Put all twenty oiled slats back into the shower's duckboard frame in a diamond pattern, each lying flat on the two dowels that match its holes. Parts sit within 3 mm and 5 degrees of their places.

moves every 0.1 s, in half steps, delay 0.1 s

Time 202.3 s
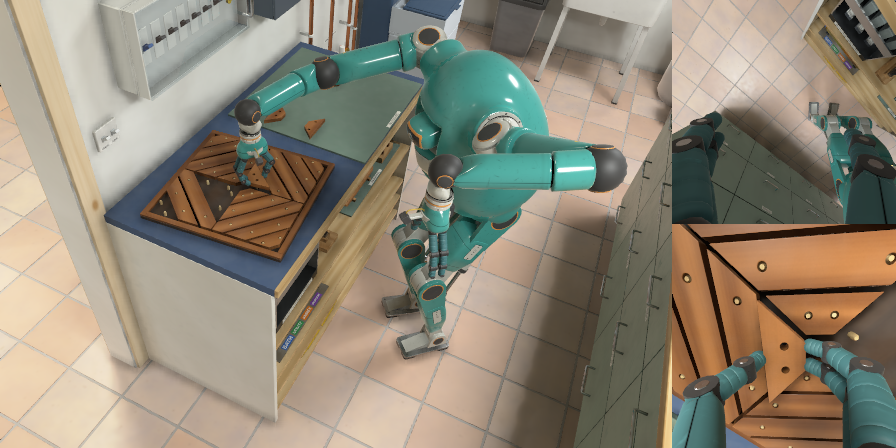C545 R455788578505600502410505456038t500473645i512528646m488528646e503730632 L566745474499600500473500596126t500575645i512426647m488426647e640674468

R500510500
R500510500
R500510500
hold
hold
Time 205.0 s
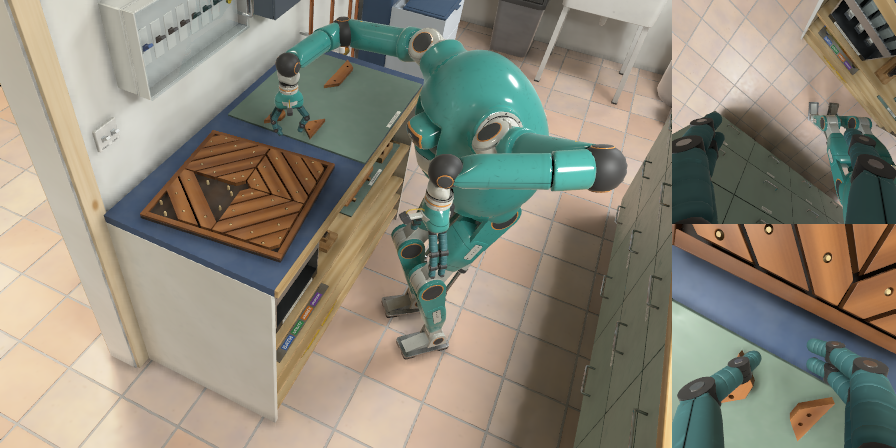C545 R479784641502600500401502488049t500467645i512532647m488532647e524725704 L566745474499600500473500596126t500575645i512426647m488426647e640674468

R549500625500520500500
R548498623500518500500
R548498623500518500500
R549500625500520500500
R549498625501520502500
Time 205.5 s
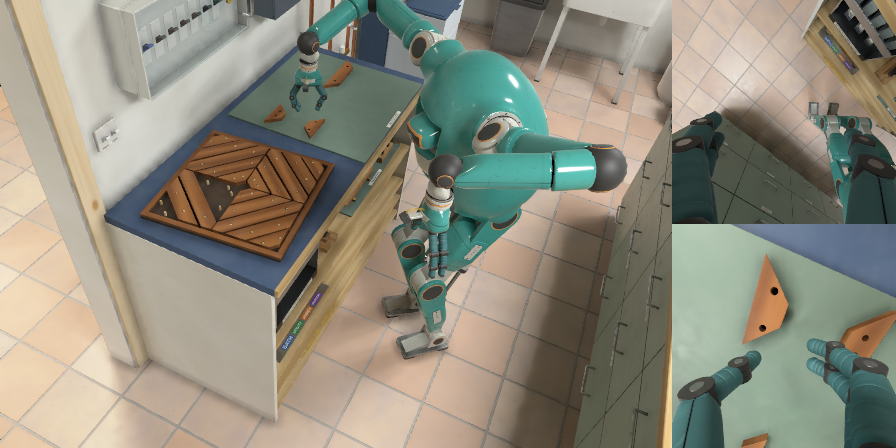C545 R492784674501600500400501506049t500467645i512532647m488532647e548697720 L566745474499600500473500596126t500575645i512426647m488426647e640674468

R547498626501520502500e556376477
R546498624501520502500
R547498626501520502500
R549498627500520500500
R547498626501520502500
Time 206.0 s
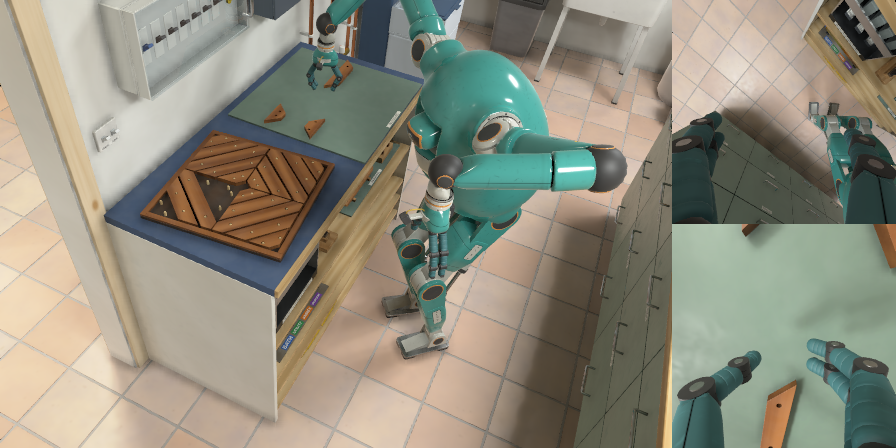C545 R506784708500600500403500525049t500467645i512532647m488532647e560673714 L566745474499600500473500596126t500575645i512426647m488426647e640674468

R546500624503520501500
R547506619503518501500
R542514606501516502500
R531526578500512500500
R519530546502508499500
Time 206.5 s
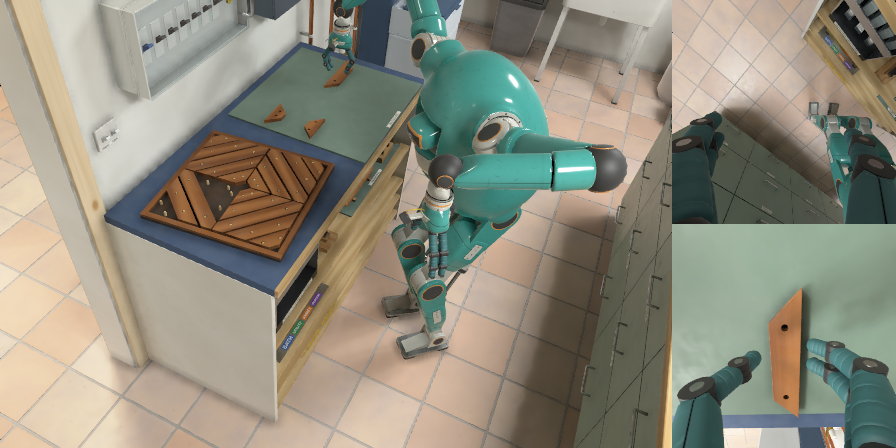C545 R517786739498600500409498541049t500467645i512532647m488532647e564674716 L566745474499600500473500596126t500575645i512426647m488426647e640674468

R508520521502504499500
hold
hold
R502502499
R502510499500496500500
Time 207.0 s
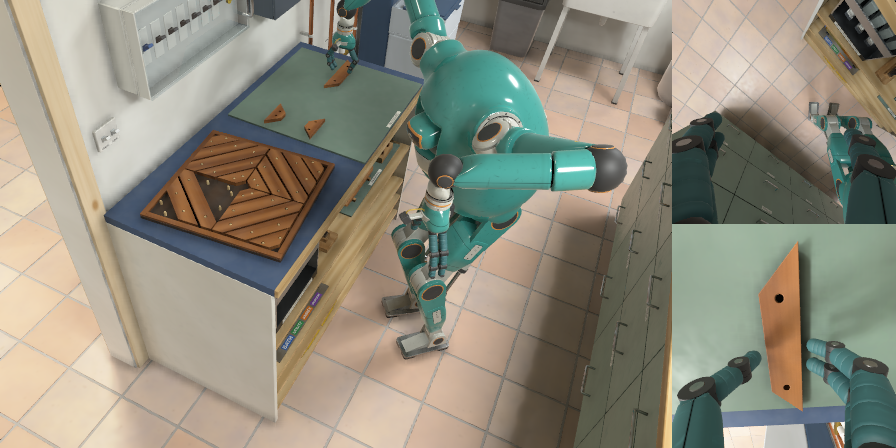C545 R519789743499600501410499543049t500467645i512532647m488532647e563676717 L566745474499600500473500596126t500575645i512426647m488426647e640674468

R501520497500494500500
R501522497
R502520499
R500514500
R500510500
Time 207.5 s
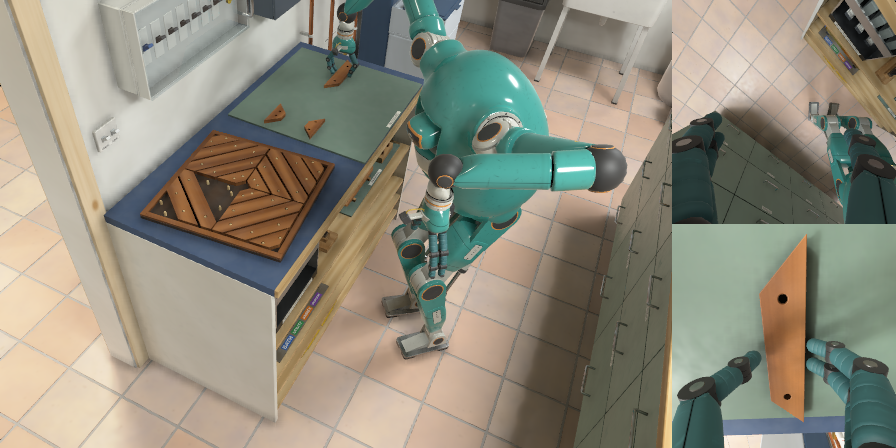C545 R519794742499600501409499541049t500467645i512532647m488532647e562678718 L566745474499600500473500596126t500575645i512426647m488426647e640674468

R500506500
hold
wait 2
Rt500505500i500495500m500495500
hold
Rt500505500i500495500m500495500
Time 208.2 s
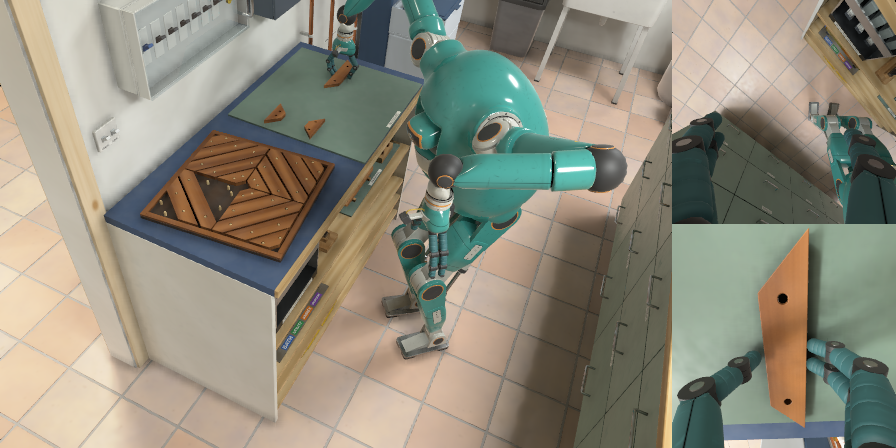C545 R519795742499600501409498541045t500468645i512531647m488531647e561679718 L566745474499600500473500596126t500575645i512426647m488426647e640674468

Rt500505500i500495500m500495500
Rt500504499i500497499m500497499
Rt500512497i500491498m500491498
Rt500519494i500486496m500486496
Rt500520493i500485496m500485496
R498488501t500520493i500484495m500484495
R497466499i500484496
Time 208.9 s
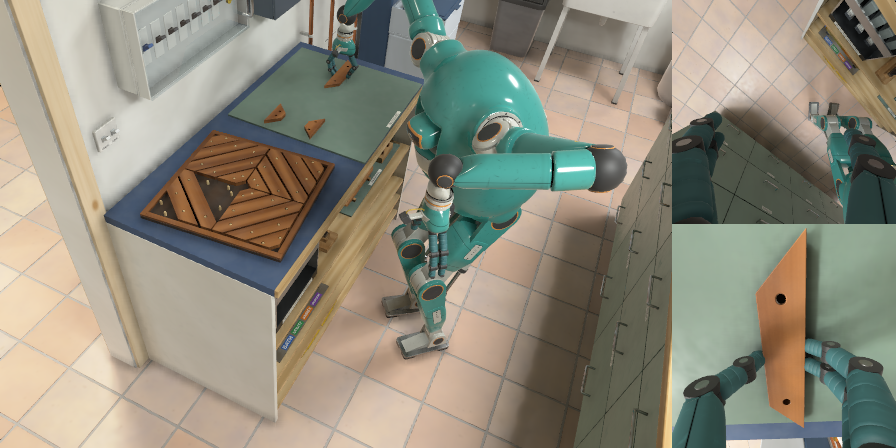C545 R519795742499600501409499541038t500472645i512528646m488528647e562678718 L566745474499600500473500596126t500575645i512426647m488426647e640674468

R481448490501494502500
R454440474501486502500m500484496
R425452458501478502500
R404476448501472502500
R396494443501470502500
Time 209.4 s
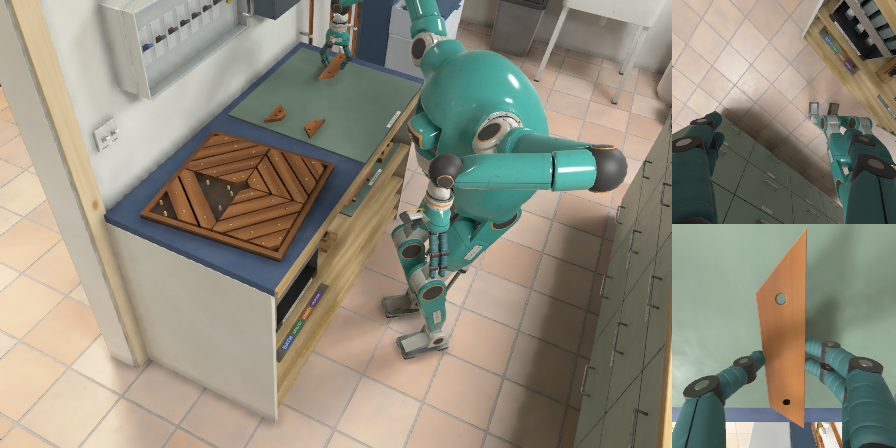C545 R507783736497600501404497529038t500472645i512528646m488528646e561676716 L567745474499600500473500596126t500575645i512426647m488426647e640674468

R392498440501470502500
R398500433501470502500
R406502424500470504500
R417500414500472504500
R431500400500472504500
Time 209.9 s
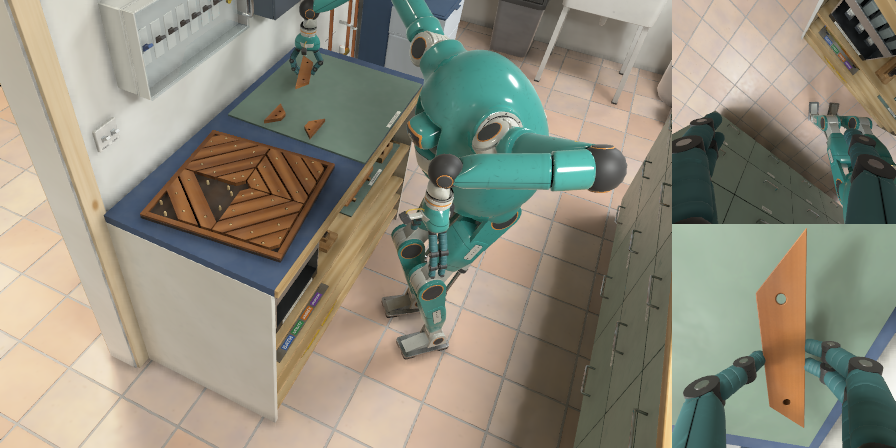C545 R480782718495600500400495502038t500472645i512528646m488528646e550693719 L566745474499600500473500596126t500575645i512426647m488426647e640674468

R449500391500470504500
R468500384500470504500
R485500380499470503500
R499502377499470503500
R505502381499472503500
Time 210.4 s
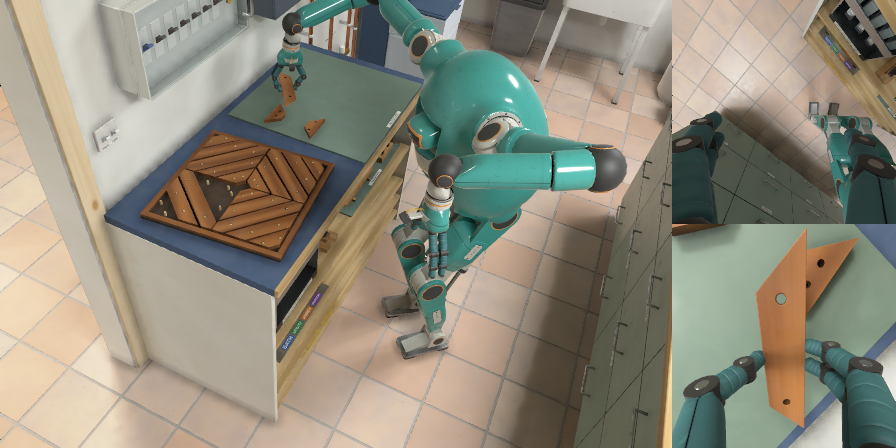C545 R470782687492600498404492475038t500472645i512528646m488528646e541705717 L566745474499600500473500596126t500575645i512426647m488426647e640674468

R508502388499472503500e465526481
R505504404499476503500
R505508428498484501500
R505510456498492501500
R502504482
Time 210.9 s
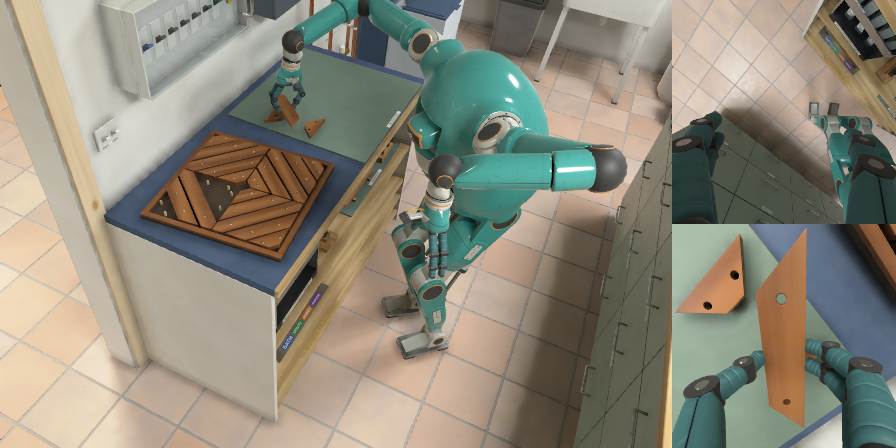C545 R472783662491599496411490456038t500472645i512528646m488528646e533712713 L566745474499600500473500596126t500575645i512426647m488426647e640674468

hold
hold
R500500500
hold
B502502500
B504505500
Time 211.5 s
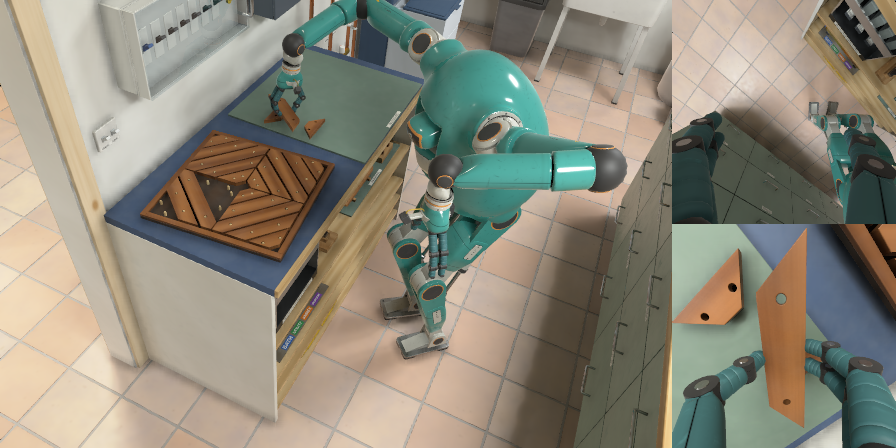C545 R472784661490599495411489455038t500472645i512528646m488528646e533712712 L566745474499600500473500596126t500575645i512426647m488426647e640674467

B508509500
B511513500
B514517499
B517521499
B520524499
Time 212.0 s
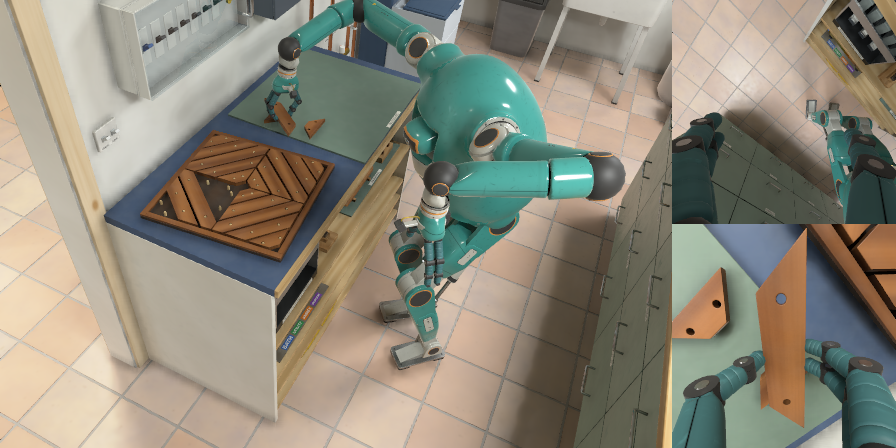C545 R468784652490599495411489455038t500472645i512528646m488528646e529712704 L562745465499600500473500596126t500575645i512426647m488426647e635674458

B522526500
B524529500
B526531499
B528534499
B530536499
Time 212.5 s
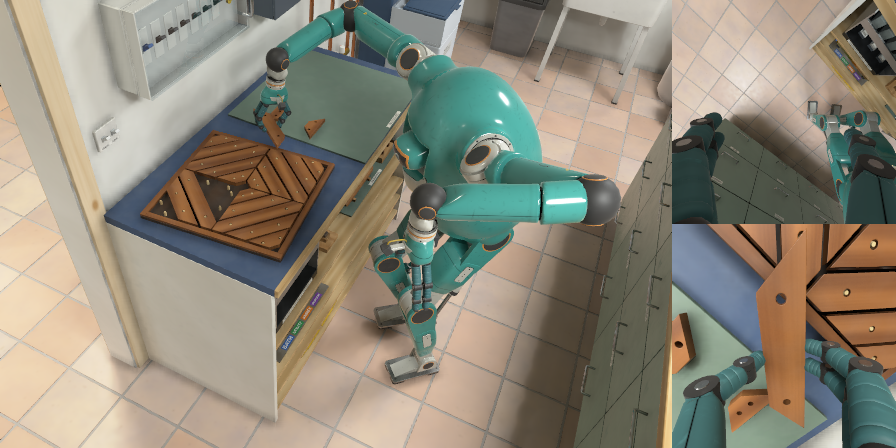C545 R459784634490599495411489456038t500472645i512528646m488528646e520712685 L553745447499600500474500596126t500575645i512426647m488426647e626674439

B531537499
B532537499
B532538499
B533539499
B533539499
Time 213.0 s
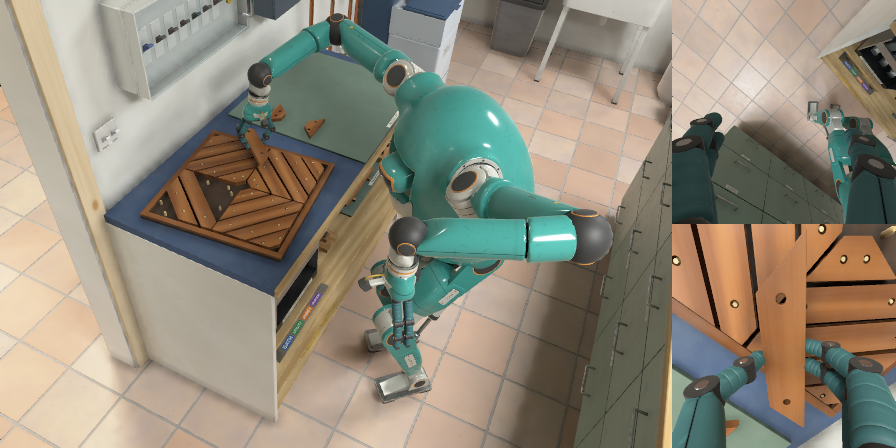C545 R448784610490599496411489456038t500472645i512528646m488528646e509712661 L541745423499600500474500597126t500575645i512426647m488426647e614674415

B532539500
B531538500
B530536499
B529534499
B527532499
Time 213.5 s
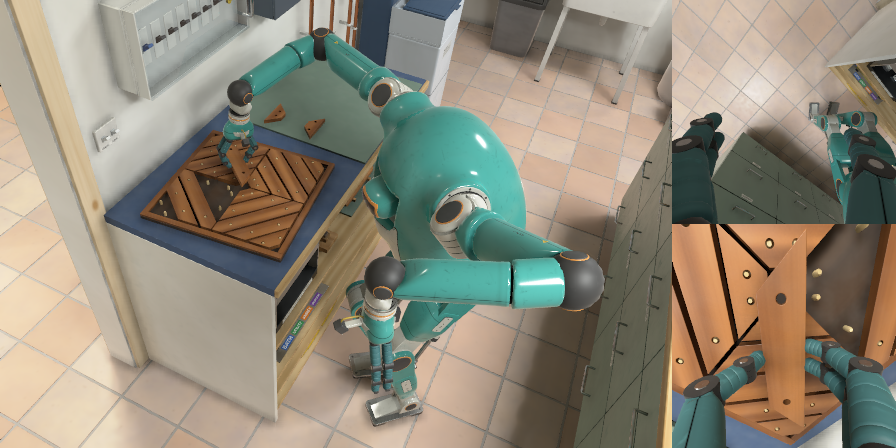C545 R437784586490599496411489456038t500472645i512528646m488528646e498712638 L530745399499600500474500597126t500575645i512426647m488426647e603674391

B526530499
B524528499
B521525500
B518522500
B515519500
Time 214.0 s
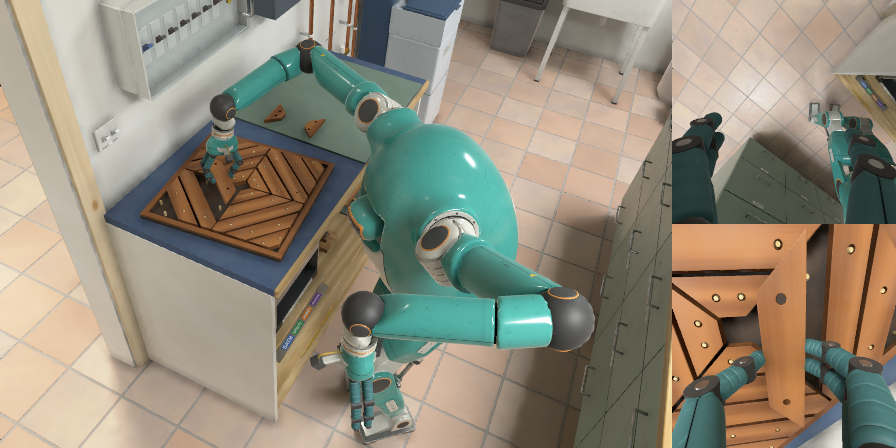C545 R429784569490599496411489456038t500472645i512528646m488528646e490712621 L521745382499600500474500597126t500575645i512426647m488426647e595674374

B512515499
B509511499
B506507500
B503504500
hold
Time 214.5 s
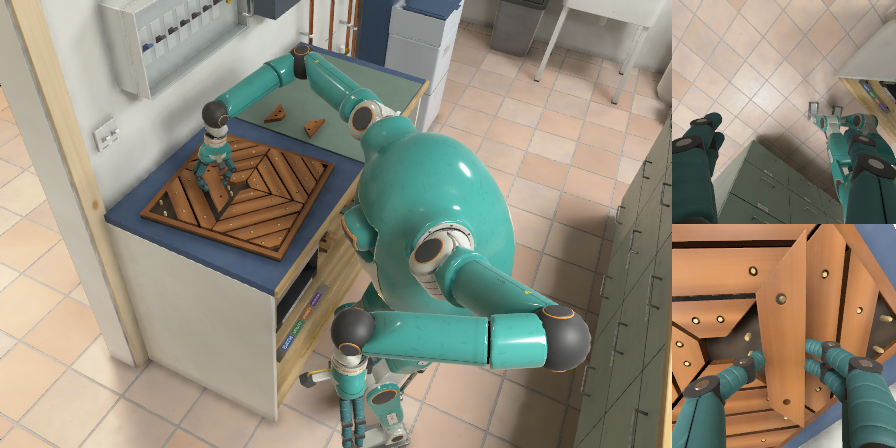C545 R426784563490599496411489456038t500472645i512528646m488528646e488712614 L518745375499600500475500597126t500575645i512426647m488426647e591674368

hold
hold
hold
hold
R499512498
R500524496
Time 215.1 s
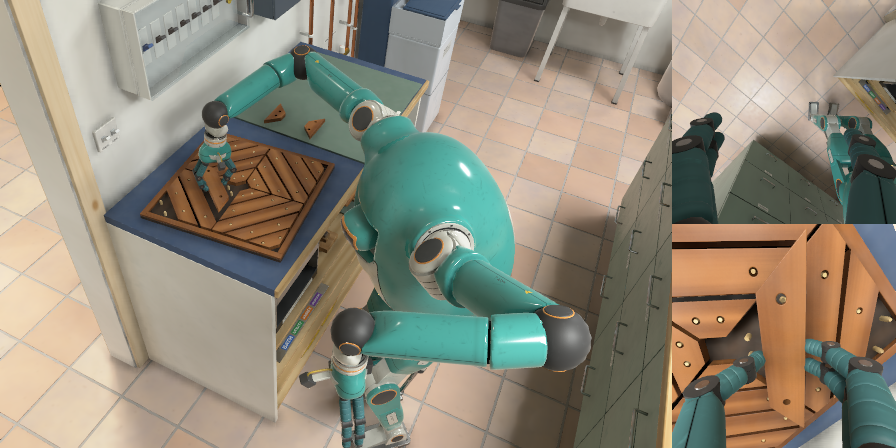C545 R426784564490599496411489456038t500472645i512528646m488528646e488712614 L518745376499600500475500597126t500575645i512426647m488426647e591674368

R500520496501498497500
hold
R500500500500500500500
hold
hold
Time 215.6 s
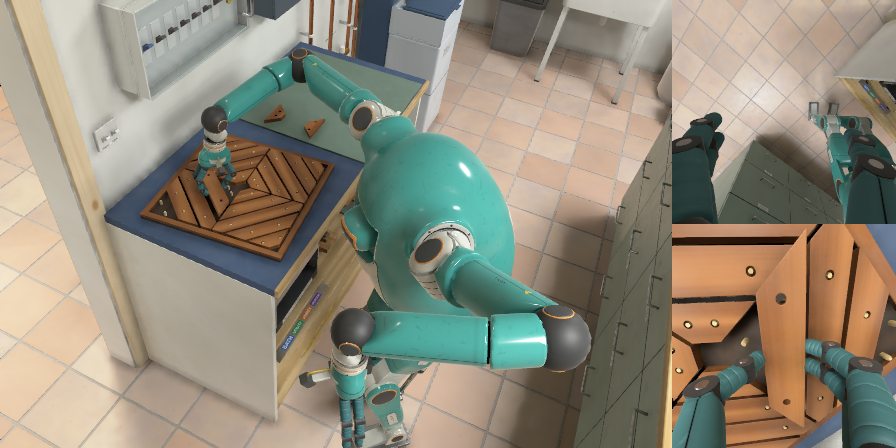C545 R426787563491600496411490456038t500472645i512528646m488528646e487714614 L518745376499600500475500597126t500575645i512426647m488426647e591674368

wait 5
R499500503
R495502504498500501500
R493504503
R494508502
R498510501
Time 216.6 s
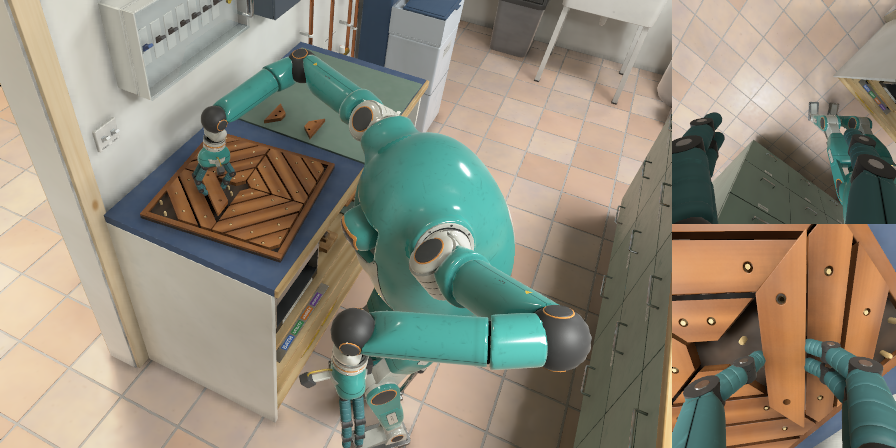C545 R425788564491599495411489456038t500472645i512528646m488528646e487715614 L518745376499600500475500597126t500575645i512426647m488426647e591674368

R500510500
R500510500
R500508500
R500506500
hold
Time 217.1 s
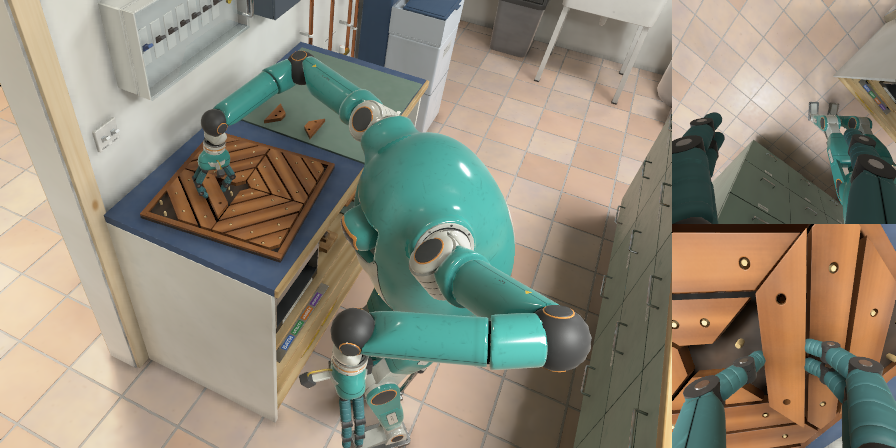C545 R425791564491599495411489456038t500472645i512528646m488528646e487716614 L518745376499600500475500597126t500575645i512426647m488426647e591674368

R500502500
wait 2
Rt500510497i500492498m500492498
Rt500499500i500499500m500499500
Rt500499500i500502500m500502500
Rt500498500i500503500m500503500
Rt500497500i500504500m500504500
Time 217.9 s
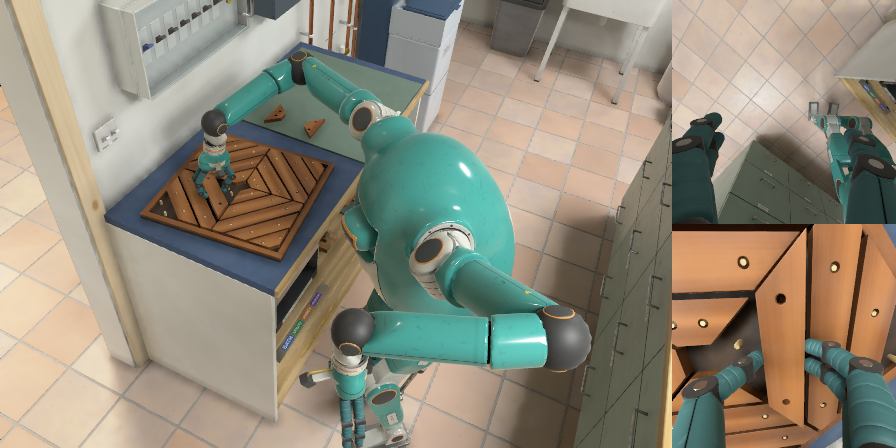C545 R425791564490599495411489456041t500470645i512529646m488529646e487716614 L518745376499600500475500597126t500575645i512426647m488426647e591674368

Ri500504500m500504500
Ri500504500m500504500
Ri500505501m500505501
hold
Ri500505501m500505501
R499490503i500506501m500506501
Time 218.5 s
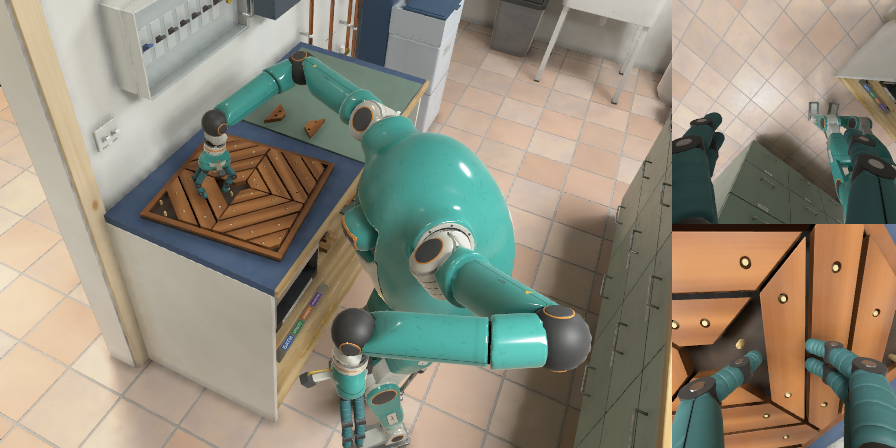C545 R425791564491599495411489456046t500467645i512531646m488531646e487716614 L518745376499600500475500597126t500575645i512426647m488426647e591674368

R501470508
R511462534499506498500t500499500i500502500m500502500
R525470572499516498500i500498499m500498499
R536484604501524497500
R541494617501528497500t500499500i500498500m500498500
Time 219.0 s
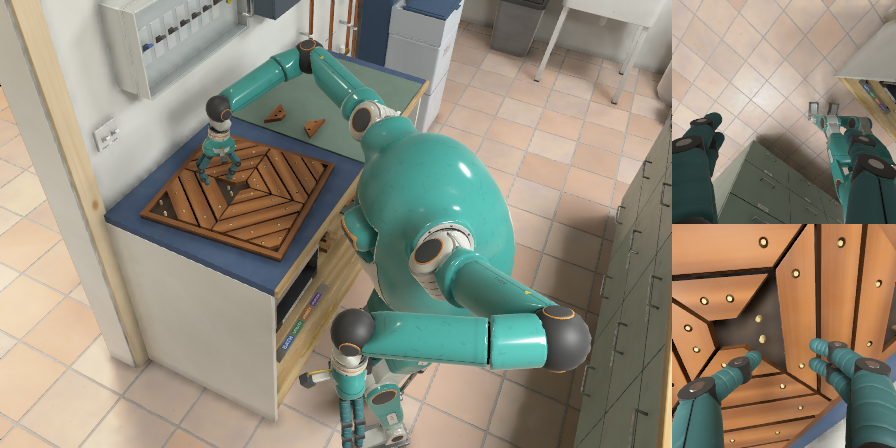C545 R430784578491600496407490465050t500467645i512534646m488534646e496705619 L518745376499600500475500597126t500575645i512426647m488426647e591674368

R543498621501528497500
R543500621501528497500
R543500621500530496500
R543500621500530496500
R541498621501530497500
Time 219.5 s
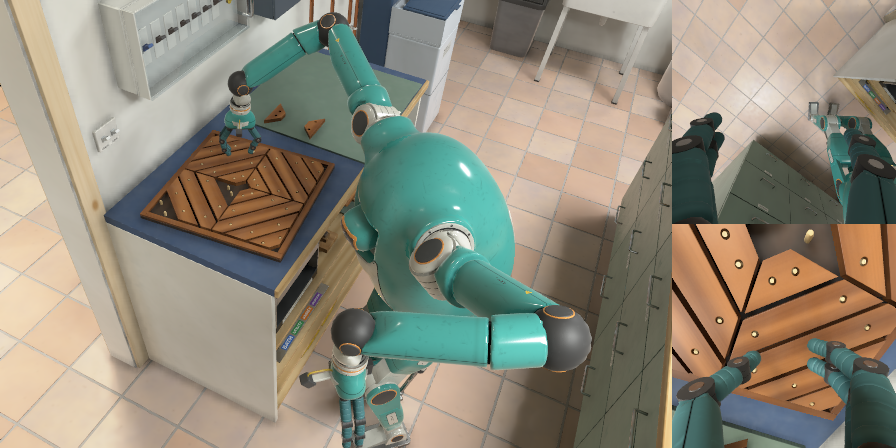C545 R442784610493600499401493492050t500466645i512533647m488533647e509687620 L518745376499600500475500597126t500575645i512426647m488426647e591674368

R541498621501530497500
R543500621501530497500
R543500621501530497500
R543500623499530496500
R543500623499530496500
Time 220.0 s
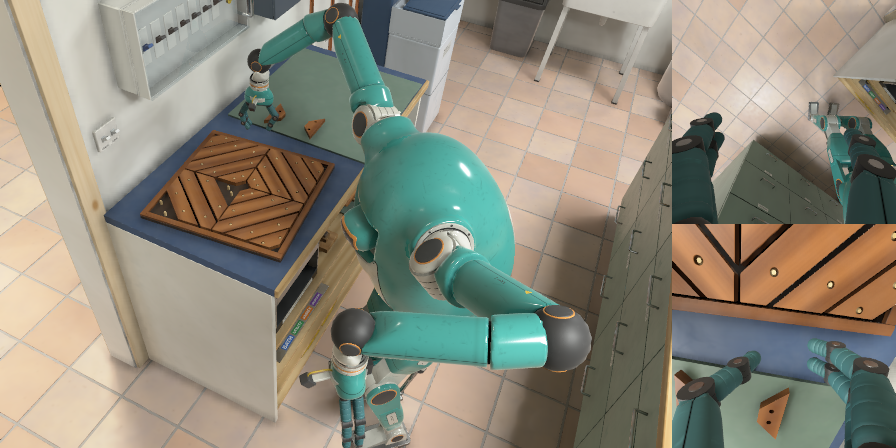C545 R453784643496600500402496520050t500466645i512533647m488533647e512682620 L518745376499600500475500597126t500575645i512426647m488426647e591674368

R541504617501528497500
R539508611501526497500
R532516593501522497500
R522526564501518497500
R513524536
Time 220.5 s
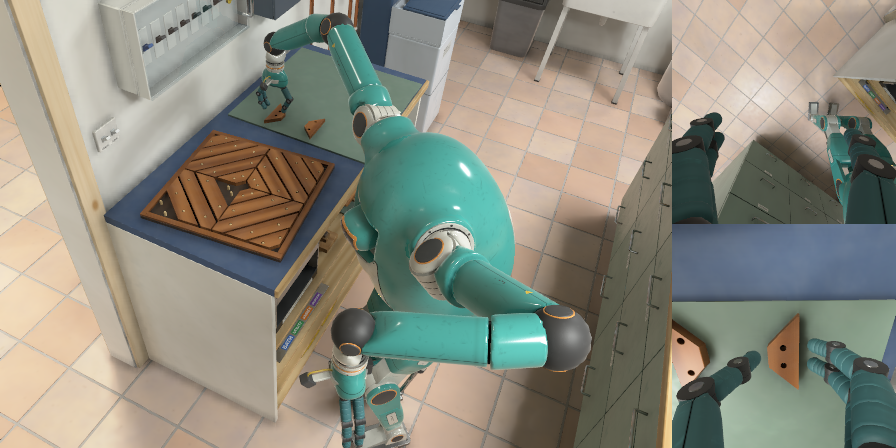C545 R462787669498600500409498541050t500466645i512533647m488533647e509693622 L518745376499600500475500597126t500575645i512426647m488426647e591674368

R506512515500504500500
hold
hold
hold
R501512497502496499500
R502524495502492499500
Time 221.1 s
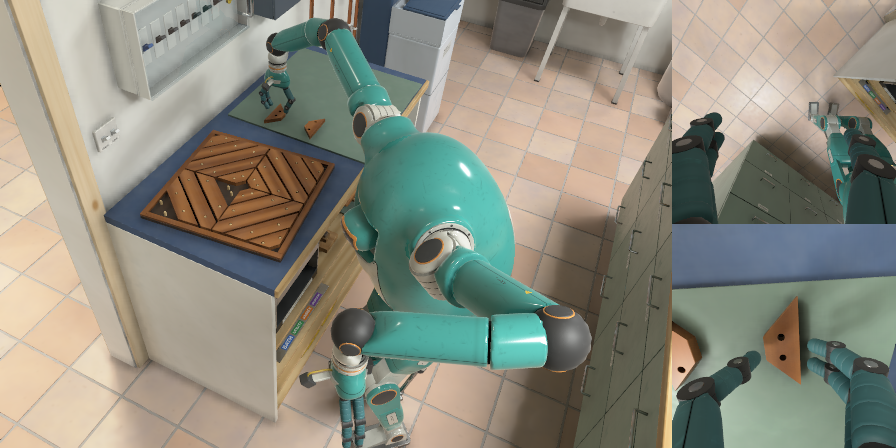C545 R463789671498600500410498543050t500466645i512533647m488533647e509695623 L518745376499600500475500597126t500575645i512426647m488426647e591674368

R502526495502494499500
R501520497
R502514499
R500512500
hold
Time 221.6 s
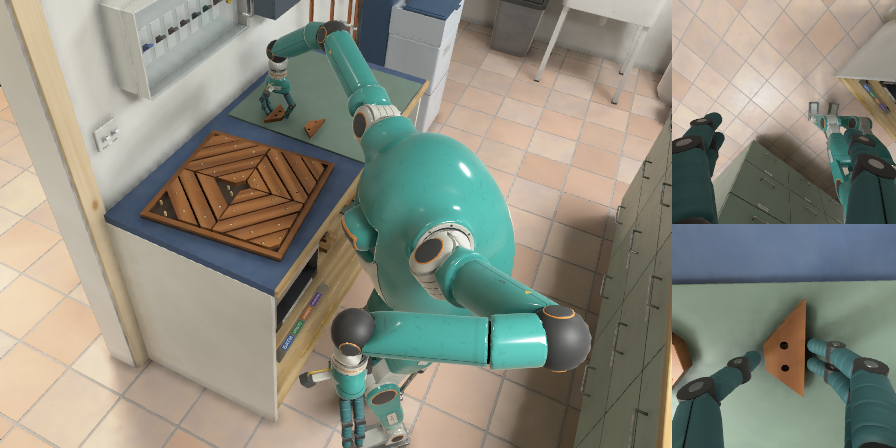C545 R464795671499600501408498539050t500466645i512533647m488533647e508697623 L518745376499600500475500597126t500575645i512426647m488426647e591674368

R500502500
hold
hold
Rt500508500i500495500m500495500
Rt500510500
Rt500505500i500495500m500495500
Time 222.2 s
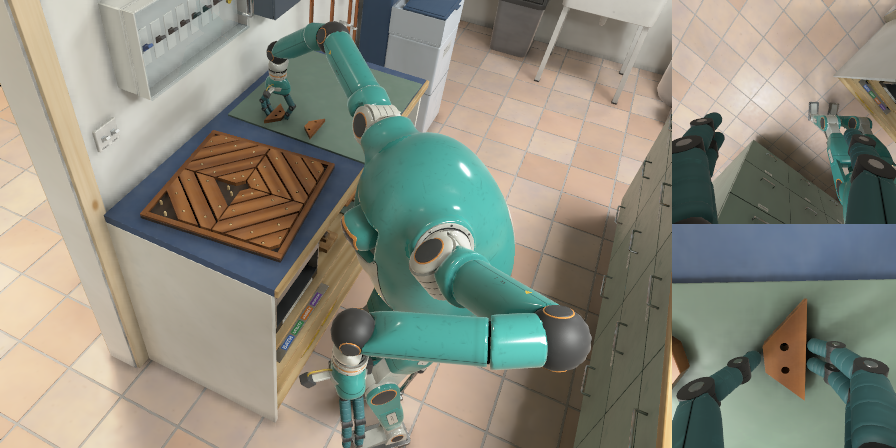C545 R464795671499600501408498540045t500469645i512531647m488531647e508697623 L518745376499600500475500597126t500575645i512426647m488426647e591674368

Rt500499500i500499500m500498500
Rt500506498i500494498m500494498
Rt500515495i500489497m500489497
Rt500522493i500485496m500485496
hold
R499488498t500519494i500485497
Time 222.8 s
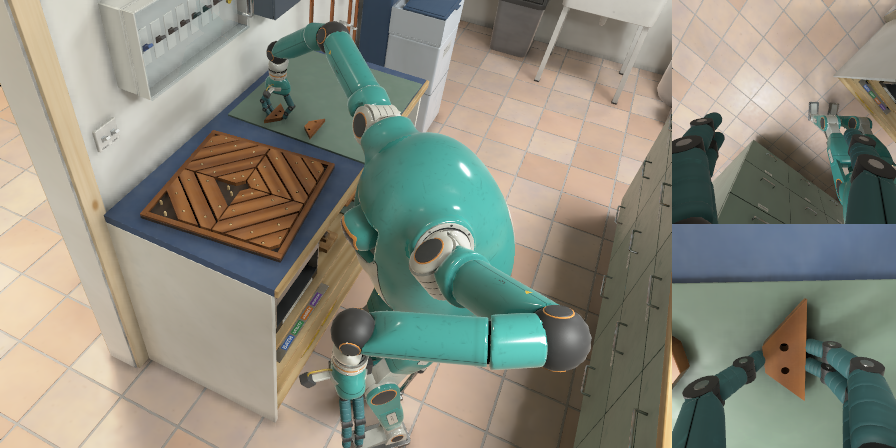C545 R464795671499600501408498540038t500473645i512529646m488528646e508697623 L518745376499600500475500597126t500575645i512426647m488426647e591674368

R499466498m500485496
R494450479500496500500i500485496
R485450444501486502500
R475462411501478502500
R472480391499474503500
